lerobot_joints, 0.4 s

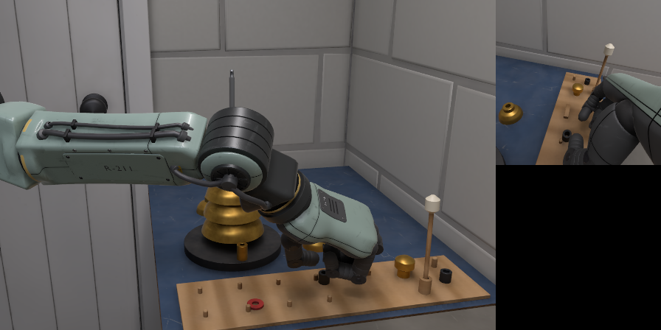R joints 28 21 73 32 -62 -12, 687 -165 41, 11 41 -91, 97 -26 0, 13, tips 22 34 129, 23 79 131, 8 52 89, -13 48 80. Torso joints 771. Base. Camera 410 -749 400, 26 91 -32, 96 -27 0
{"j1.pos": 28.0, "j2.pos": 20.5, "j3.pos": 72.9, "j4.pos": 31.6, "j5.pos": -62.4, "j6.pos": -11.7, "grip.pos": 11, "thumb_x.pos": 22.4, "thumb_y.pos": 33.8, "thumb_z.pos": 128.5, "index_x.pos": 23.2, "index_y.pos": 79.2, "index_z.pos": 130.6, "middle_x.pos": 8.3, "middle_y.pos": 52.2, "middle_z.pos": 89.1, "ring_x.pos": -13.4, "ring_y.pos": 48.2, "ring_z.pos": 79.7, "t1.pos": 771.1, "forward.pos": 0.0, "left.pos": 0.0, "turn_left.pos": 0.0}

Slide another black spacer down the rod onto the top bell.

{"j1.pos": 27.5, "j2.pos": 20.3, "j3.pos": 72.7, "j4.pos": 31.4, "j5.pos": -61.6, "j6.pos": -11.4, "grip.pos": 11, "thumb_x.pos": 22.4, "thumb_y.pos": 33.6, "thumb_z.pos": 128.6, "index_x.pos": 23.7, "index_y.pos": 79.5, "index_z.pos": 130.6, "middle_x.pos": 8.3, "middle_y.pos": 52.6, "middle_z.pos": 88.8, "ring_x.pos": -13.6, "ring_y.pos": 48.5, "ring_z.pos": 79.8, "t1.pos": 771.1, "forward.pos": 0.0, "left.pos": 0.0, "turn_left.pos": 0.0}
